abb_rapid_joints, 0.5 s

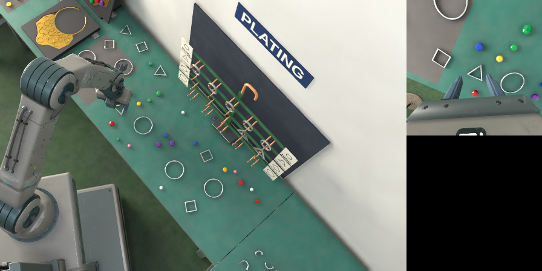R joints 40 41 -1 114 2 25 -16, 409 -303 41, 0 0 -100, -45 -90 0, 55. Torso joints 503. Base. Camera -181 -359 1485, 28 -15 -95, -21 -97 9
MoveAbsJ [39.8,41.1,-1.3,113.7,1.6,25.0,-15.8], vmax, fine, tool0;
g_MoveTo 55.0;
Set_torso [502.9];
Set_base [0.0,0.0,0.0];

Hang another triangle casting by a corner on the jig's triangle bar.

MoveAbsJ [40.6,44.8,-0.7,113.0,1.9,22.0,-16.4], vmax, fine, tool0;
Set_base [-0.1,0.0,0.0];
